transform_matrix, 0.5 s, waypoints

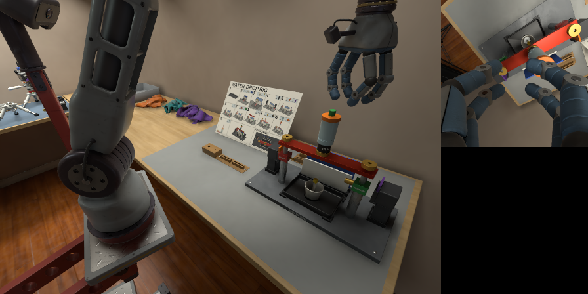R 818 -263 1144, 1 0 -100, 29 96 1, 29, tips 18 -22 146, 18 22 146, -18 22 146, -18 -21 146. Base. Camera 355 -488 1291, 42 75 -52, 85 -52 -6
matrix: -0.957 0.291 0.010 0.818 0.291 0.957 0.003 -0.263 -0.009 0.005 -1.000 1.144; gripper: 0.029; thumb: 0.018 -0.022 0.146; index: 0.018 0.022 0.146; middle: -0.018 0.022 0.146; ring: -0.018 -0.021 0.146
base: 0.000 0.000 0.000

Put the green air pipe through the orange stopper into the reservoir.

matrix: -0.957 0.291 0.003 0.758 0.291 0.957 -0.004 -0.319 -0.004 -0.003 -1.000 1.132; index: 0.018 0.023 0.147; middle: -0.018 0.021 0.147
